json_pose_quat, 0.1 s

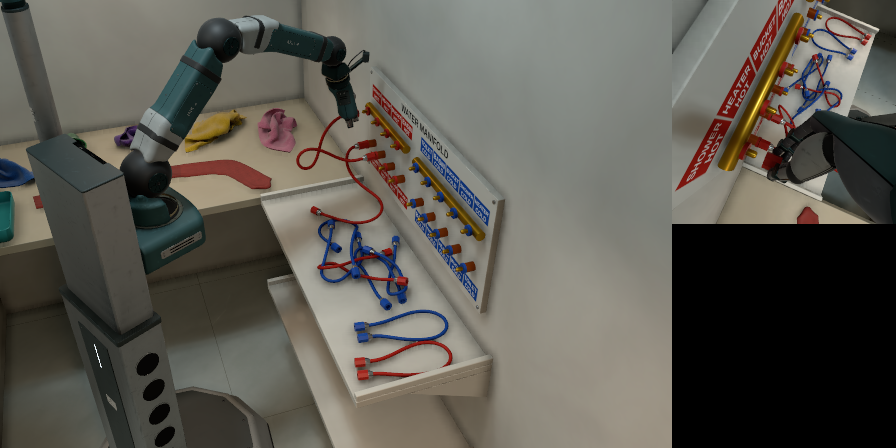R 717 -24 1114, 60 42 -68, -39 -58 -71, 15, tips 14 30 127, 23 61 128, 6 60 127. Base. Camera -600 -1247 2046, 58 56 -59, 70 -72 0
{"arm": {"position": [0.717, -0.024, 1.114], "rotation": [0.329, -0.860, 0.316, -0.229], "gripper": 0.015, "thumb": [0.014, 0.030, 0.127], "index": [0.023, 0.061, 0.128], "middle": [0.006, 0.060, 0.127]}, "base": [0.000, 0.000, 0.000]}

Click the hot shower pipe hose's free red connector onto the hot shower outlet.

{"arm": {"position": [0.723, -0.027, 1.115], "rotation": [0.329, -0.854, 0.327, -0.235], "gripper": 0.001, "thumb": [0.015, 0.061, 0.116], "index": [0.021, 0.047, 0.123], "middle": [0.005, 0.042, 0.118]}}
